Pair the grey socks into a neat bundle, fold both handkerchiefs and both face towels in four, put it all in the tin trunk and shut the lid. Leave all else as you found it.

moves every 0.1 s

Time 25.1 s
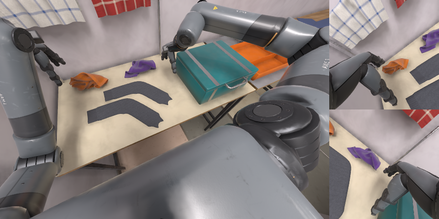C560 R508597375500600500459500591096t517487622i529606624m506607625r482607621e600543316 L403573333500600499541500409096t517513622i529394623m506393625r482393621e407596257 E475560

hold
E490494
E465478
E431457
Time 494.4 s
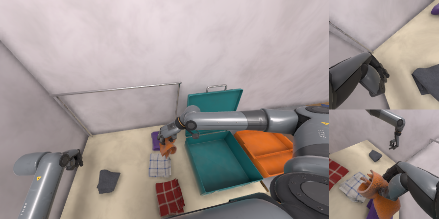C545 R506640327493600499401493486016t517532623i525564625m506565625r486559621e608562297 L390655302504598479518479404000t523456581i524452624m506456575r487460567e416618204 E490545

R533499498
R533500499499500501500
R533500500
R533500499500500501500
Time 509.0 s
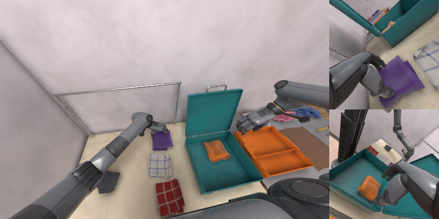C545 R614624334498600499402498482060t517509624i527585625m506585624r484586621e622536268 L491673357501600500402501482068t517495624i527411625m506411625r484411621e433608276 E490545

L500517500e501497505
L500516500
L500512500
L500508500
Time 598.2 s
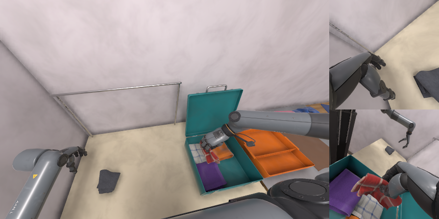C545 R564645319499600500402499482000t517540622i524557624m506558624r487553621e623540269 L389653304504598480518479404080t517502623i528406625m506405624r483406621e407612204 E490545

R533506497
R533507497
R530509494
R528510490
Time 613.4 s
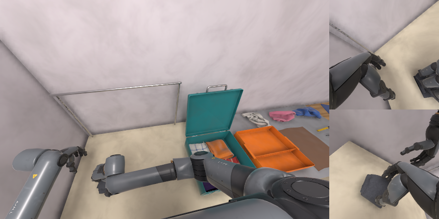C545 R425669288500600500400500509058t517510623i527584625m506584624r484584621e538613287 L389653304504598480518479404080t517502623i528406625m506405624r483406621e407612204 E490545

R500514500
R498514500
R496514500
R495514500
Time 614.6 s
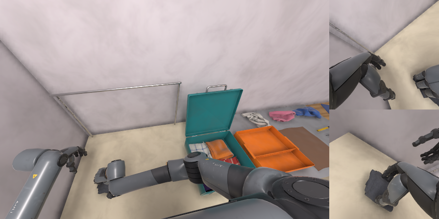C545 R421682289499600500400499509057t517510623i527583625m506583624r484584621e532612287 L389653304504598480518479404080t517502623i528406625m506405624r483406621e406612204 E490545

R501511501e497497503
Ri500501500m500502502e498499502
R502509501500501498500m500503502
Ri500502500m500504502
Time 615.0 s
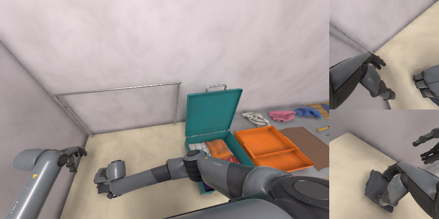C545 R420683289497600501400497509056t517509623i527582625m506582624r484584621e531611288 L389653304504598480518479404080t517502623i528406625m506405624r483406621e406612204 E490545

Ri500503500
Rm500505502
hold
Rm500505502
Ri500503500m500505502
Rm500505502
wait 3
Rt500501501i500501501
hold
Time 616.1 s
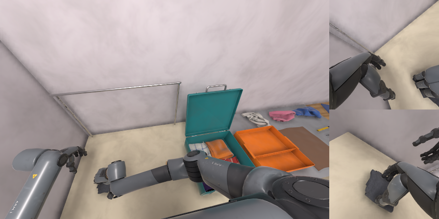C545 R420683289497600501401497510059t517509624i527584624m506584625r484584621e532611288 L389653305504598480518479404080t517502623i528406625m506405624r483406621e406612204 E490545

hold
Rt500499500m500503501
Rt500502500i500499500m500499500r500494500
Rt500506499i500496499m500498499
Rt501511499i500494500m500497500
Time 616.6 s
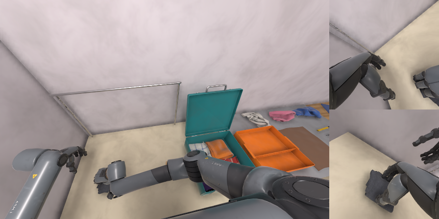C545 R420683289497600501401497510053t517513624i527582624m506583624r485579621e532611288 L389653304504598480518479404080t517502623i528406625m506405624r483406621e406612204 E490545

R503509501t501509499m500496500r500497500
Rt500505500i500495500m500496501r500496500
Rt500501500m500496501r500495500
Rm500496501
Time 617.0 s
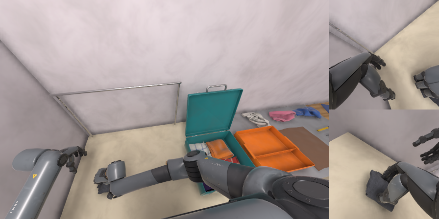C545 R420683289497600501401497510046t517518624i527580624m506581624r485576621e532611287 L389653304504598480518479404080t517502623i528406625m506405624r483406621e406612204 E490545

Rt500499500r500497500
Rt500499500
R504507501t500499500r500498500e497496503
R503504501499500496500i500498500e496493506
R503504501t500499500m500499500r500500499e496494505
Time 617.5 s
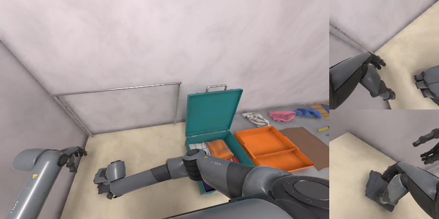C545 R420683289498600501400498510047t517516623i527579624m506579624r485573621e531610289 L389653304504598480518479404080t517502623i528406625m506405624r483406621e406612204 E490545

Rt500498500i500501500m500501500r500505500
R503505501t500497500i500502500m500502500r499508500
Rt500497500i500502500m500502501r499508500
Rt500497500m500502501
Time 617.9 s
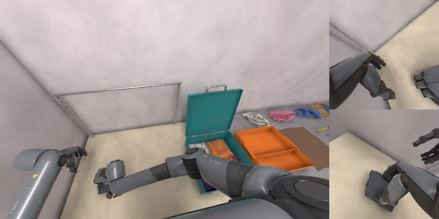C545 R420683289499600500400499509051t517513623i527581624m506581624r485579621e531609289 L389653304504598480518479404080t517502623i528406625m506405624r483406621e406612204 E490545

R502505501t500500501i500499501m500500501r500500499
Rt500501500m500500501r500499500
Rt500506499i500498500r501494500
Rt500509499i500496500m500499500
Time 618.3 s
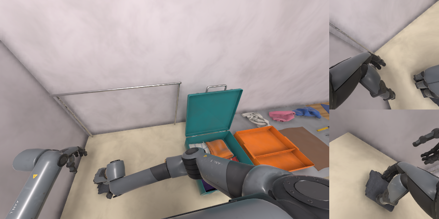C545 R420683289499600500400499509049t517515623i527580625m506581624r485578621e531609289 L389653304504598480518479404080t517502623i528406625m506405624r483406621e406612204 E490545

Rt501510499i500495499m500498500
Rt501512499i499492500m500496500r500498500
Rt501510499i499492499m500495500r500497500
Rt501509498i499491499m500495500r500496500
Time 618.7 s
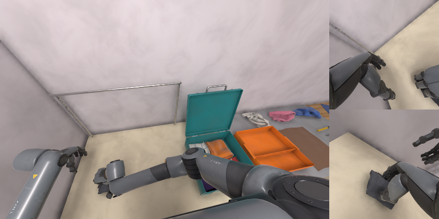C545 R420683289499600500400499509036t517525623i526577625m506578624r485575621e531609289 L389653304504598480518479404080t517502623i528406625m506405624r483406621e406612204 E490545

Rt500506499m500495500r500496500
Rr500496500
Ri500494500m500496500
Rt501506499i499493499m500496500r500497500
Rt501505499
Rt500504499i500495499r500497500
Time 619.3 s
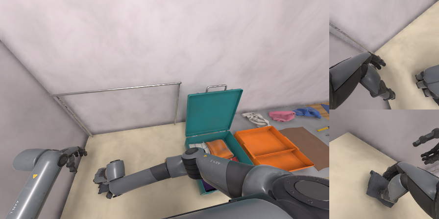C545 R420683289499600500400499509027t517529622i526572624m506573623r485569621e531609289 L389653304504598480518479404080t517502623i528406625m506405624r483406621e406612204 E490545

Rt500501500i500496500
Rt500500501i500497500
Rt500499501i500498500m500499501
Rt500499500
Rr500498500
Ri500498500
hold
Rt501506499i500495500m500497500
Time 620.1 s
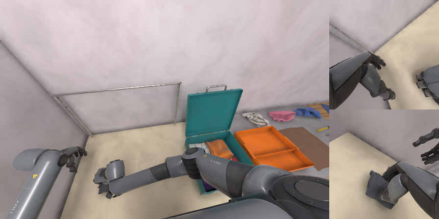C545 R420683289499600500400499509031t517525623i526572624m506573624r486567621e531609289 L389653304504598480518479404080t517502623i528406625m506405624r483406621e406612204 E490545

Rt501512498i499491499m500495500
Rt501516496i499489498m500494499
Rt501515496i499489498
Rt502515495i499489497m500494498r500498500
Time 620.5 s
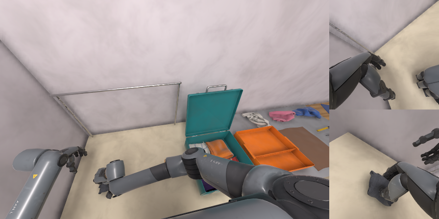C545 R420683289499600500400499509018t517534621i525568624m506569623r486566621e531609289 L389653304504598480518479404080t517502623i528406625m506405624r483406621e406612204 E490545

Rt502514496i499489497m500494499r500497500
Rt502515495i499488497m500494499
Rm500494499
Rt502515495i499488497m500493499r500498500
hold
Ri499488497r500497499
Rt502516495
Rm500493498
Ri499487496r500497500
hold
Rt502517494m500493498
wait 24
R503502501
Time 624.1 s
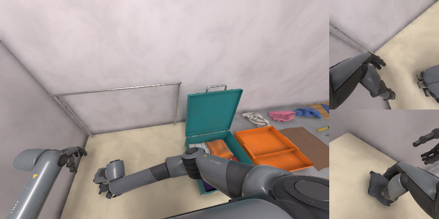C545 R420682289499600500400499509015t517535622i525566624m506567624r486563622e531609289 L389653304504598480518479404080t517502623i528406625m506405624r483406621e406612204 E490545

R503498501e500495507
R502496501m500493498e500492511
R502494501m500493498e500492510
R502491501i499487496r500497499e502494508
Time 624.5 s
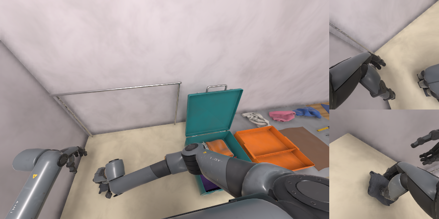C545 R421681289500600500400500510014t516535622i525565624m506567624r486563622e531606293 L389653304504598480518479404080t517502623i528406625m506405624r483406621e407612204 E490545

R502489500m500493498
R502488499
R502489500
R501493500
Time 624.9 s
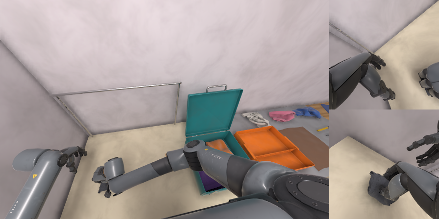C545 R422676289500600500400500510013t516535622i525564624m506566624r486562621e533605295 L389653304504598480518479404080t517502623i528406625m506405624r483406621e407612204 E490545

hold
hold
Rt503518493
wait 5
Rm500493498
hold
hold
hold
R501498500
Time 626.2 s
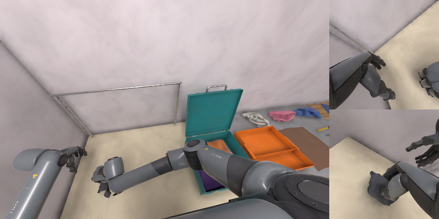C545 R422675289500600500400500510013t516535622i525564624m506565624r486562621e533605295 L389653304504598480518479404080t517502623i528406625m506405624r483406621e407612204 E490545

R508493500500500499500
R516488501500499498500
R519485501500499498500i499487497
R520484502500499498500
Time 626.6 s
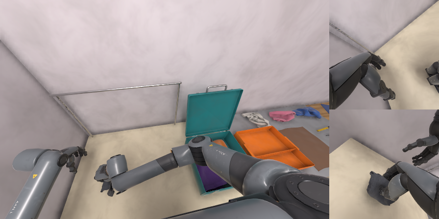C545 R428670289502600500400502509013t516535622i525564624m506565624r486562621e538604299 L389653304504598480518479404080t517502623i528406625m506405624r483406621e406612204 E490545

R520483504500498497500i499487496r500497500
R520483506500498497500t503519493i499487496m500493498
R520483507499498497500
R520483508499498497500i499487496
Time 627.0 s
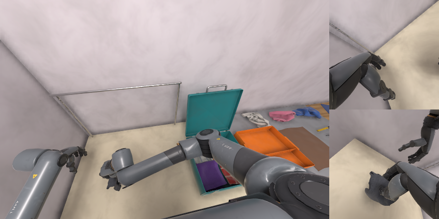C545 R437662292506600500400506506013t517535622i525564625m506565625r486561622e546600304 L389653304504598480518479404080t517502623i528406625m506405624r483406621e407612204 E490545

R520482507500497497500m500492498e516484515
R520482507500497497500e516483514
R520483508500498497500t503520493i499486496r500497499e516484512
R521483508500498498500m500493497
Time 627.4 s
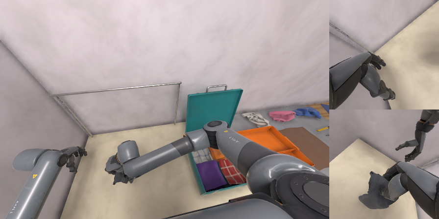C545 R446655295510600501400510502013t517534623i525563625m506564625r486560622e552593310 L389653304504598480518479404080t517502623i528406625m506405624r483406621e407612204 E490545

R522484509500498498500
R523484510500498497500t503522492i499486495m500492497
R523485511499497497500
R523485512499497498500r500497500
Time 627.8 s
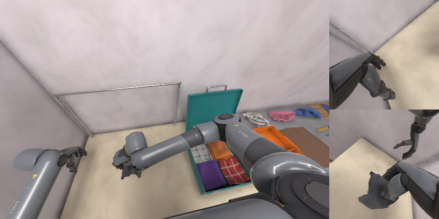C545 R456648299513599501401513498013t517534623i525563625m506563625r486559621e561587313 L389653304504598480518479404080t517502623i528406625m506405624r483406621e406612204 E490545

R523485511500498498500
R524485511500498498500
R524485511500497498500r500498499
R523485511500497497500
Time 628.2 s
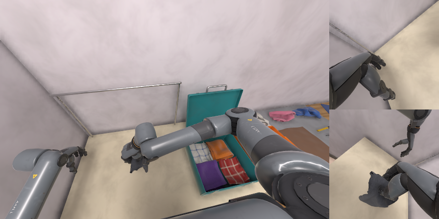C545 R466642304515599501401515495013t517534623i525563625m506563625r486558622e571580315 L389653304504598480518479404080t517502623i528406625m506405624r483406621e406612204 E490545

R523485511500498497500
R524485512500498498500
R526486511500498498500
R529487511500498498500e524478497
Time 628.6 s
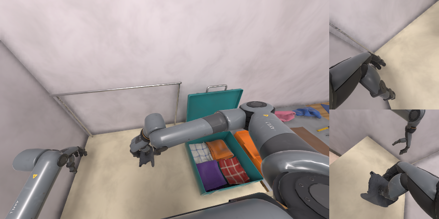C545 R477635309518598502402518492013t517534623i525563625m506563625r486558622e580573315 L389653304504598480518479404080t517502623i528406625m506405624r483406621e407612204 E490545

R530489511500498498500
R530489511500497499500
R530488511500497499500
R530488512500498498500
